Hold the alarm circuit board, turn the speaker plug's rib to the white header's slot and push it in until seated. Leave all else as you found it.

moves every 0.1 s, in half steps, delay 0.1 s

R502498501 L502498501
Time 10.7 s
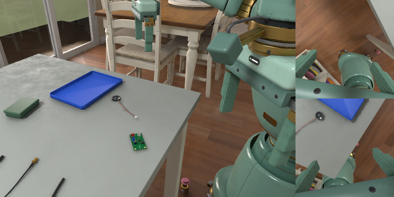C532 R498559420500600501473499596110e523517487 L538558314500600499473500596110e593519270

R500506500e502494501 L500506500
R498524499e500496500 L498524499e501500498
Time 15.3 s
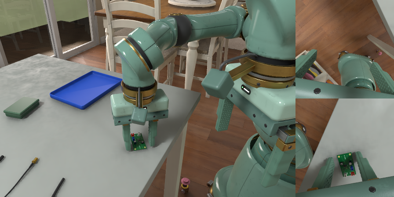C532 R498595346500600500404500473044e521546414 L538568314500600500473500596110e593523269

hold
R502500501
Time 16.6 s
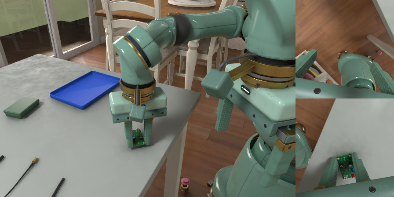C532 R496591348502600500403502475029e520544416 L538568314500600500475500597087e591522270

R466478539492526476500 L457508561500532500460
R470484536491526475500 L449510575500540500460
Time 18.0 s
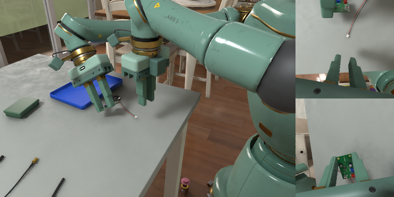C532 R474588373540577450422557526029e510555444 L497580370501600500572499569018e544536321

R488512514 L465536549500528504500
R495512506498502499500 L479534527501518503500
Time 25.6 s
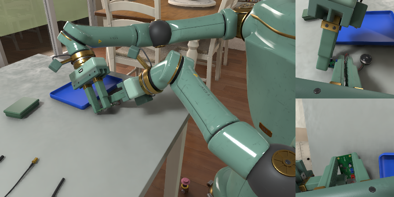C532 R472591375539573444426561528029e510557446 L475589385423557529551528581005e551571308

L504502497
L502500501499498497510
L502500501499498497505
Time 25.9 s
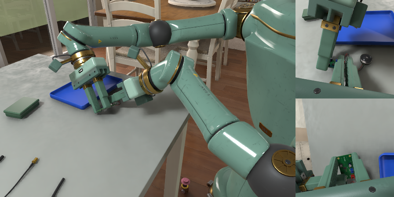C532 R472591375539573444426561528029e510557446 L475589385423557529551528581005e551571308

L502500501498500499500
hold
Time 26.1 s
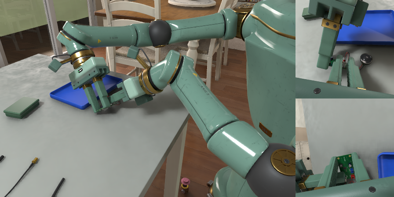C532 R471591376540573445426561528029e510557446 L475589385423558528551528581010e551571308

R503498499 L500496500
L498492504
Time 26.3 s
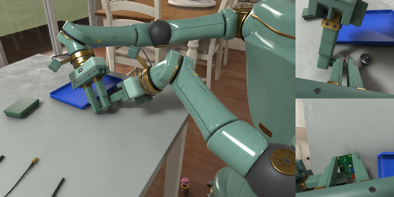C532 R471590376540573445426561527029e510557446 L475589385423558528551528581010e551571308

L495488509
L496490507
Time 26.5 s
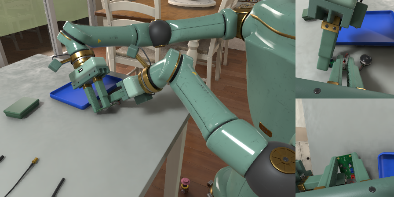C532 R471590376540573445426561528029e510557446 L474588386423558528551528581010e550570309

hold
hold
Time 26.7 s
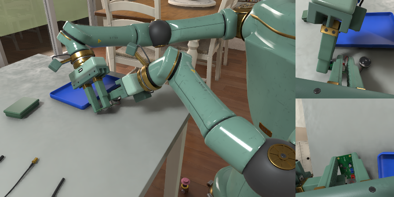C532 R471590376540573445426561527029e510557446 L474587386423558528551528581010e550570309

L502498501500500500497
hold
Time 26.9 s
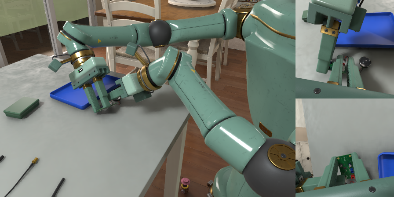C532 R471590376540573445426561527029e510557446 L474587386423558528551528581010e550570309

hold
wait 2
L504500497
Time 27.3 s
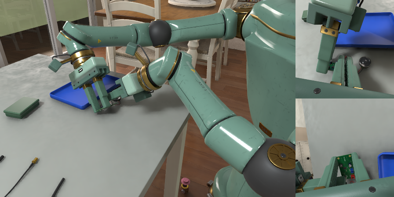C532 R471590376540573445426561527029e510557446 L474587386423558528551528581004e550570309

L505504496
L505506494
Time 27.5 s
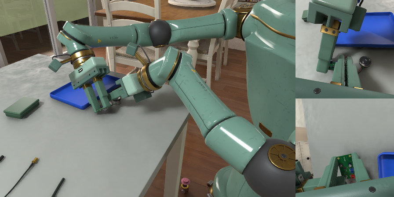C532 R471591376540573445426561527029e510557446 L474587385423558528551528581004e550570309

L505508494
R499498502 L506512492
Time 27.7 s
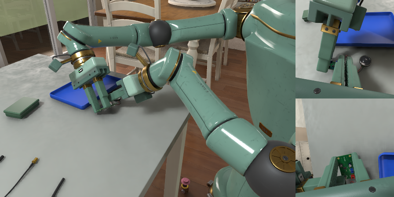C532 R472591376539573445426561528029e510557446 L474587385423557529551528581004e551570308

L506514492
L506514492
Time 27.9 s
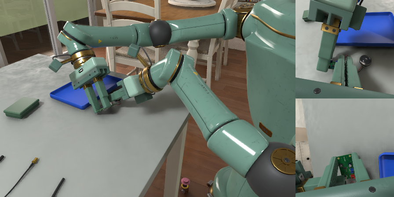C532 R472591376539573445426561528029e510557446 L475588385422556529551528581005e551571308

hold
hold
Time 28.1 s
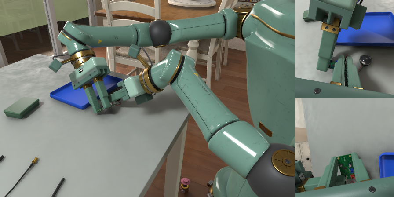C532 R472591376539573445426561528029e510557446 L475588385422556529551528581005e551571308

L505514494
L506516492
hold
